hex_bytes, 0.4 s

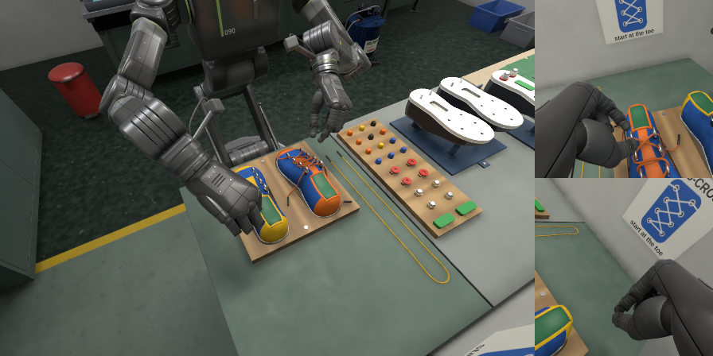R -43 425 230, 22 97 -8, 80 -22 -56, 0, tips 15 39 125, 17 51 125, 6 43 74, -10 40 66, -22 40 59. L 102 440 460, -30 85 -43, -55 22 81, 4, tips 15 -33 125, 15 -60 126, 7 -44 75, -10 -41 66, -21 -39 60. Base. Camera 604, -3 80 61, 100 4 0

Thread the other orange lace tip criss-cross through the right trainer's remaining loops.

80080080080080080056D80A58E8097F6A8C7E680080180E800800800800800800800800800800800800F52800800800800800800800800800800800800800800800800800800
